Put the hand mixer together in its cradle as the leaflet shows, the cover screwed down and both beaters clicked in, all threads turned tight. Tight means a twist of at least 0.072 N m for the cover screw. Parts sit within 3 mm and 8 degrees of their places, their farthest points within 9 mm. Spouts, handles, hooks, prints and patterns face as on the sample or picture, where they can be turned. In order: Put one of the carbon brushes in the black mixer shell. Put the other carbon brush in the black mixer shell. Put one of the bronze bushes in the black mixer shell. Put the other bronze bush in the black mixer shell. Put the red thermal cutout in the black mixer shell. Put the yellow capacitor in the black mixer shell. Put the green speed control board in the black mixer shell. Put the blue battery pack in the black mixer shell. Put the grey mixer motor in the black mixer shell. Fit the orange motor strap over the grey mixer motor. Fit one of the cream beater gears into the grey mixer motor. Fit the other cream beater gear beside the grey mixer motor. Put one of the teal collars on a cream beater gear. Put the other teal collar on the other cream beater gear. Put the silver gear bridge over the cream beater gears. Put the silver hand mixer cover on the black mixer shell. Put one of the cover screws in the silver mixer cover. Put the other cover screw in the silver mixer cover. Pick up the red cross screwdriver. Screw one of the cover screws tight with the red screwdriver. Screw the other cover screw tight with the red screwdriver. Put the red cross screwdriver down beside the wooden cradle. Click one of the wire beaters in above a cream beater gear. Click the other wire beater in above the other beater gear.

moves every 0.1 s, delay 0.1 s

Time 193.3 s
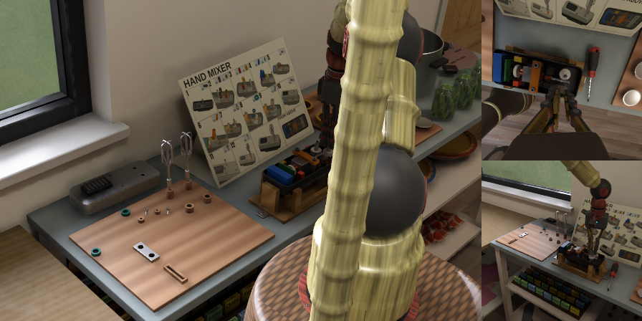C534 R567729615499600500551500586008e561596530

R500504498
R500504498
R500504498
R500503498
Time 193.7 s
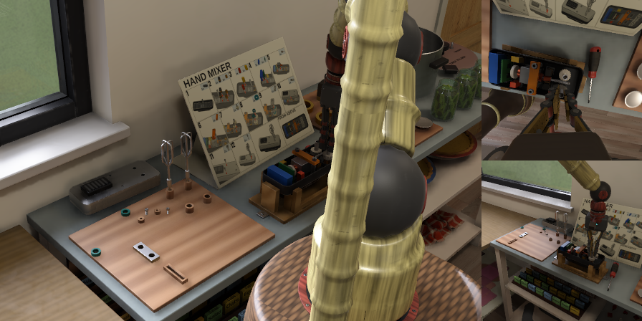C534 R567731615499600500551500586008e561598531

R500502498
R500500498
hold
hold
R500499498500500500508
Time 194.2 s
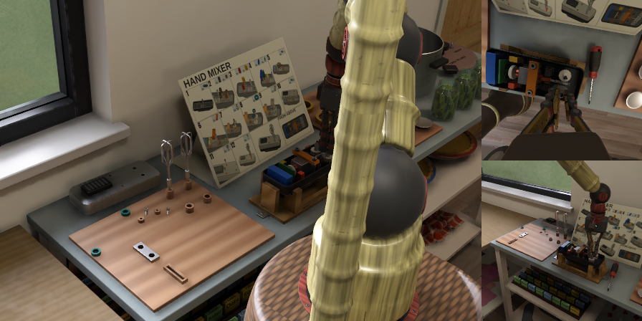C534 R567732615499600500551500586008e561599531

R500498498
hold
hold
hold
hold
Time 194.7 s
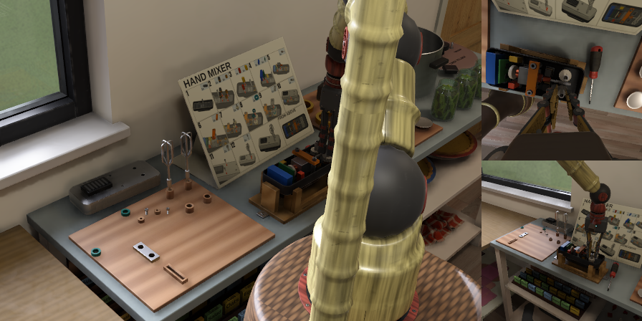C534 R567733615500600500551500586016e561598531

hold
hold
R499490498500500500521
R497482498
R487476495
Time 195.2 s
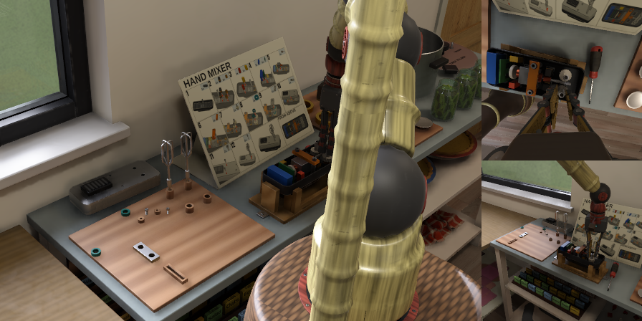C534 R567730615500600500551500586016e561596530

R474477490
R461481487
R453486484
R450489483500500500500
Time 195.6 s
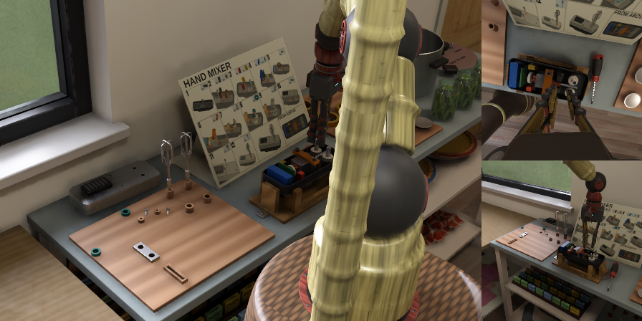C534 R554722611500600500551500586028e553587526

R450489484
R451488484
R451489483
R451489483
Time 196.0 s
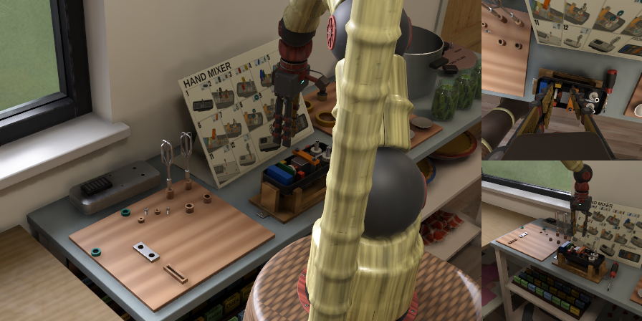C534 R535719604500600501551499586037e544582522

R450490483
R450490484
R450491484
R450491484
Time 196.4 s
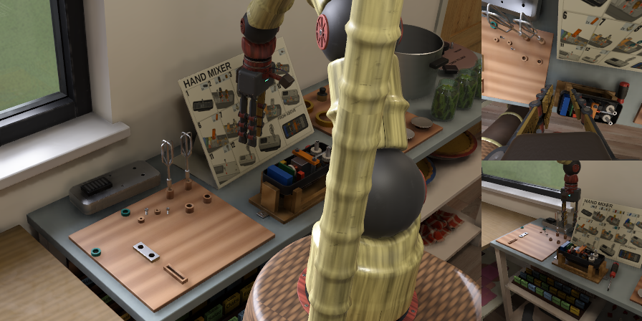C534 R514715597500600501551499586037e533578518

R450492484
R450493483
R450494483
R450494483
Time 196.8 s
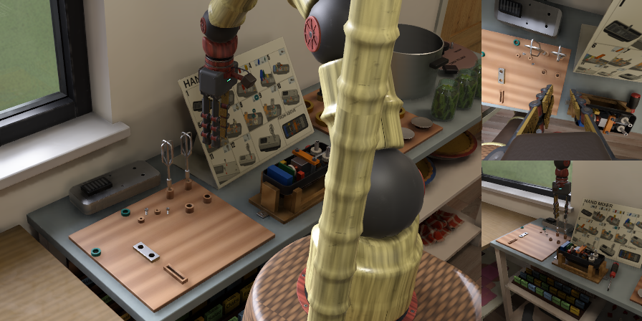C534 R490712589500600501551499586037e519576512

R450495483500500500500
R450495484
R450496484
R451496483
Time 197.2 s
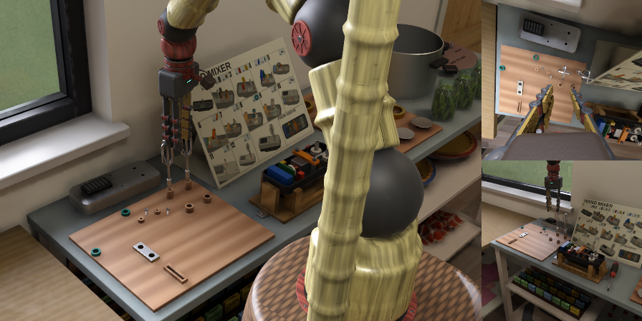C534 R468711582501600501551499586037e508578508

R451497484
R456503485
R463509487
R475516490
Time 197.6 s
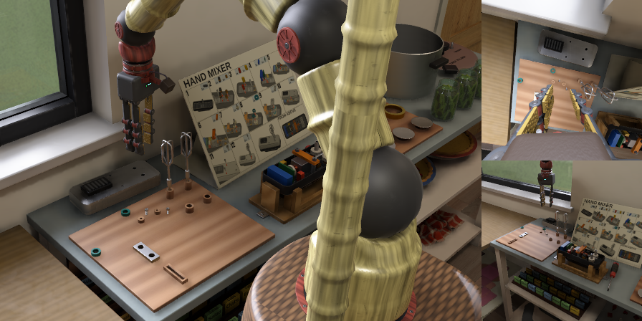C534 R448712576501600501551499586037e498582506

R484519494
R492522497
R495523498
R499524498
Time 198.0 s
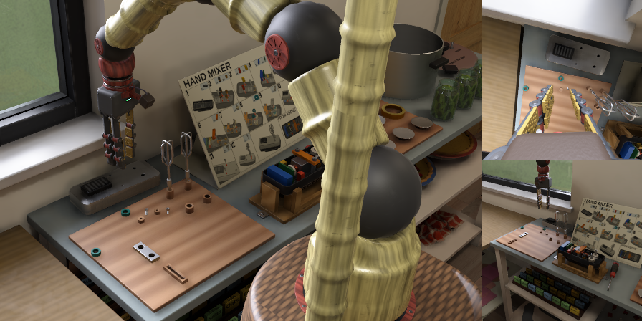C534 R441721574501600500551499586037e493589507

R500524499
R501524499
R501525499
R501525499
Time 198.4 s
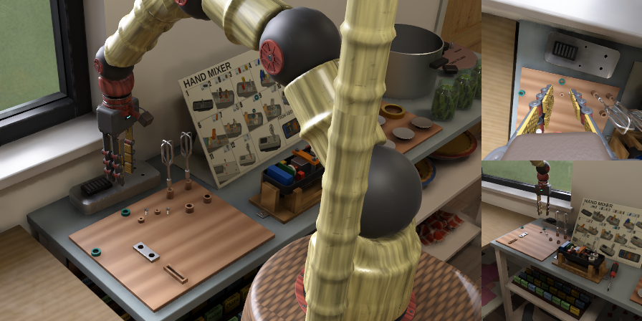C534 R440732573501600500551500586037e491597509

R501524500
R501520500
R501515499
R501506499
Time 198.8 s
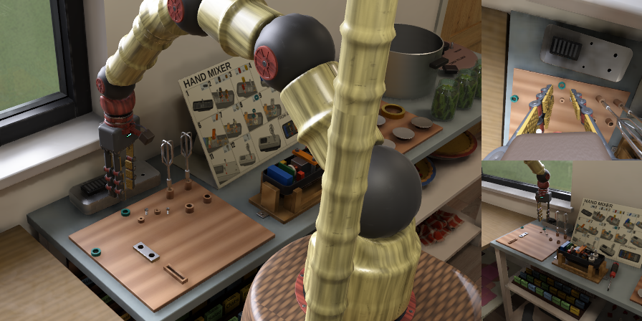C534 R440743574501600500551500586037e490604511

R501500499
hold
hold
hold
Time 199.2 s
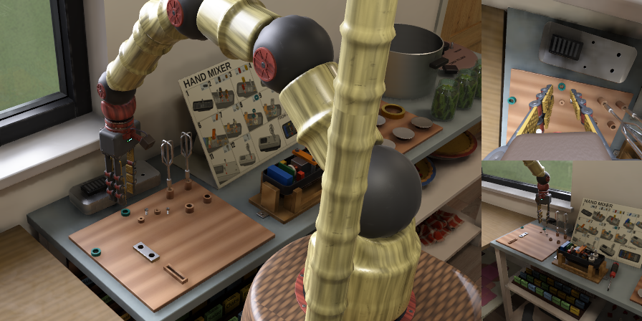C534 R441744574500600500551499586037e490604511

hold
hold
R501499500
hold
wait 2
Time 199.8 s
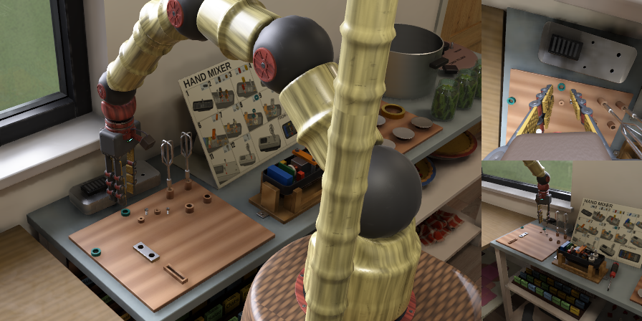C534 R441744574500600500551499586037e490604512

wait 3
R500506499
R500515499
R501522498
R501522499
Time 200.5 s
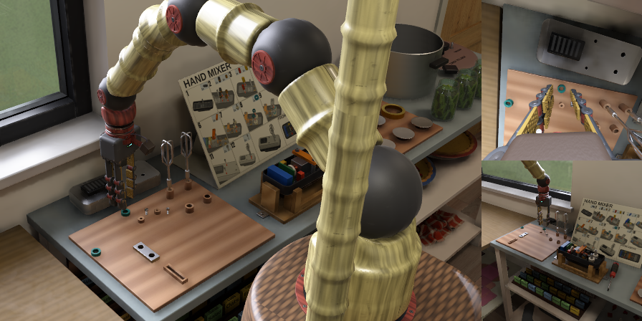C534 R440750574500600500551500586037e489609513

R501518499500500501500
R501513498
R501506498
hold
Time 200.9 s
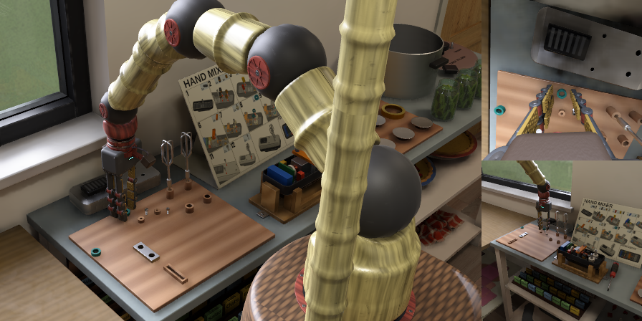C534 R441757574500600500551500586037e489614514

hold
R500498500500500500476
hold
hold
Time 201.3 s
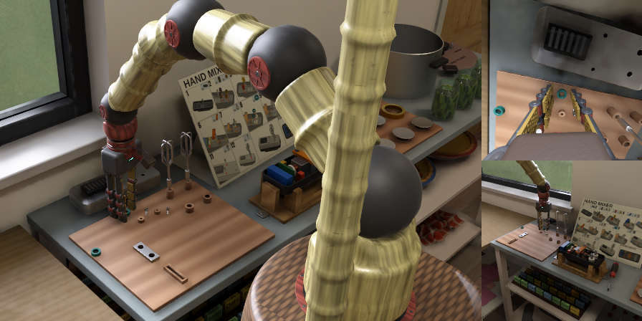C534 R440757574500600500551500586037e488614514

hold
hold
hold
hold
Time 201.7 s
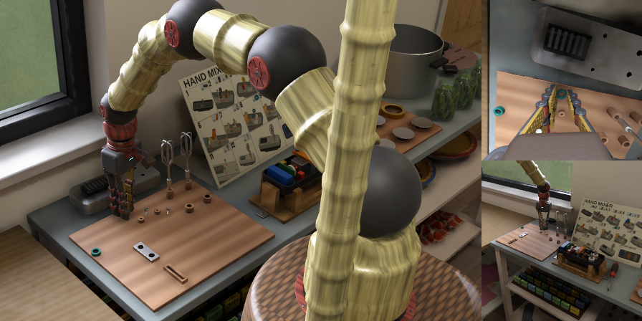C534 R440757574500600500551500586020e489614514

hold
R501498499500500500492
hold
hold
hold
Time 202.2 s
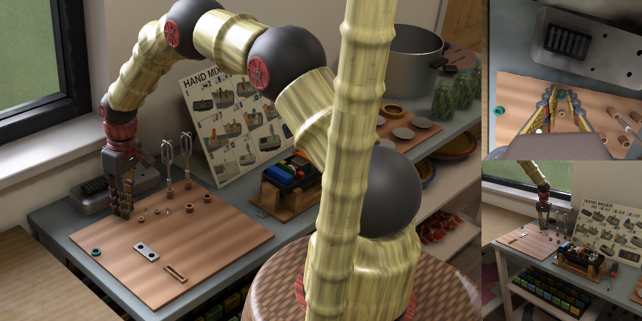C534 R441757574500600500551500586020e489614514

hold
hold
R502490499
R505482498
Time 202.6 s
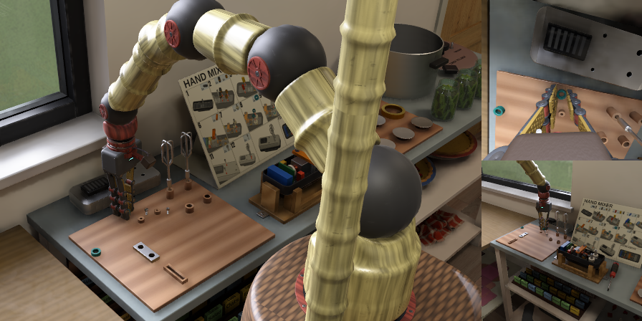C534 R441757574500600500551500586020e489614514

R517477498
R532479495
R544479495
R550480496
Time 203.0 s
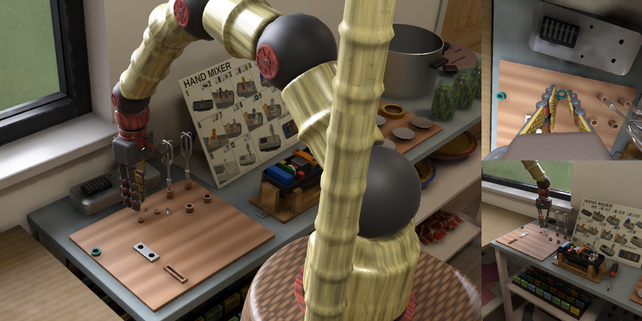C534 R452747573499600501551500586020e496601513

R552481496
R552482496
R552481496
R552481495
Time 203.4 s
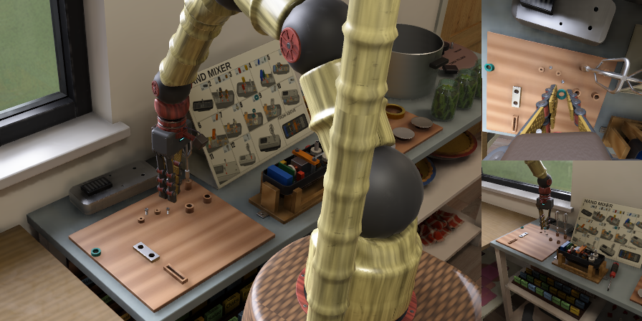C534 R475740572499600500551500586020e509589513

R552481498
R552483501
R552483506
R551483510
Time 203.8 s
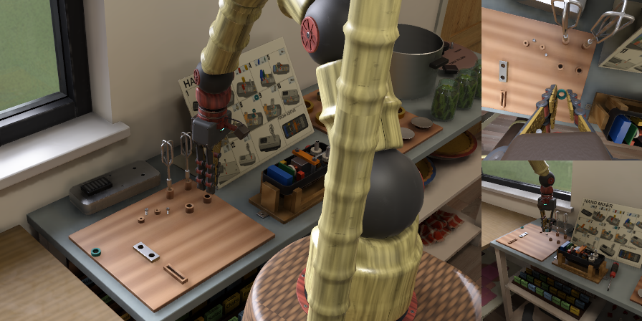C534 R497732573499600500551500586020e522580512

R550485514
R549486518
R548487523
R546488527
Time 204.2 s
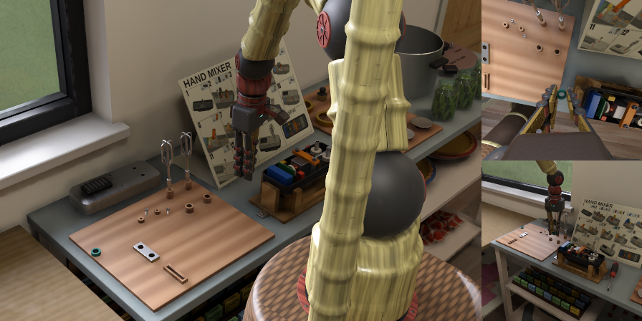C534 R519727582499600500551501586020e535578515

R544491529
R541492532
R539492536
R538492537
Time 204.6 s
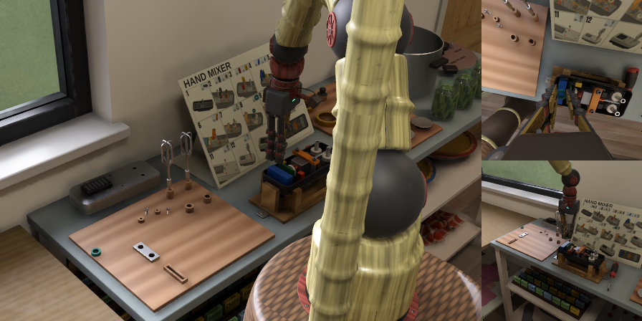C534 R536724597499600499551501586020e545582521

R538493538
R538493537
R536494535
R532495531
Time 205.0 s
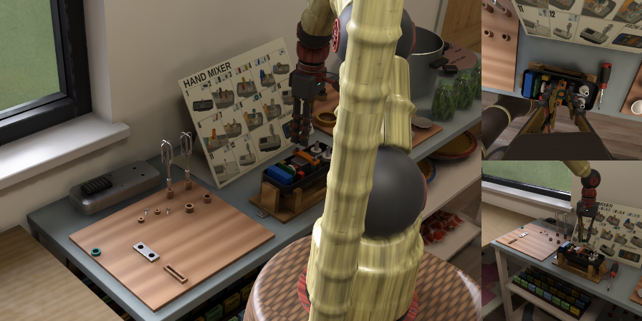C534 R552722614499600499551501586020e553591528

R525500523
R516506515
R508511507
R502512502
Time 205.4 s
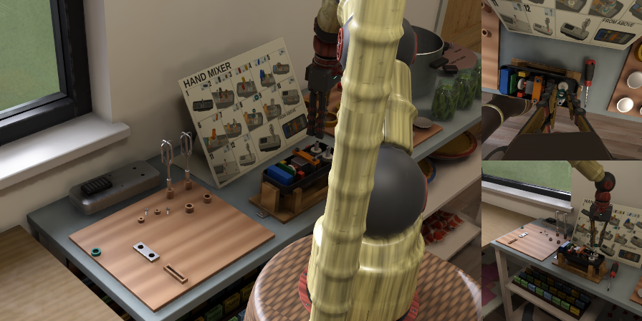C534 R560725622500600499551501586020e557599532

R500507499
hold
hold
hold
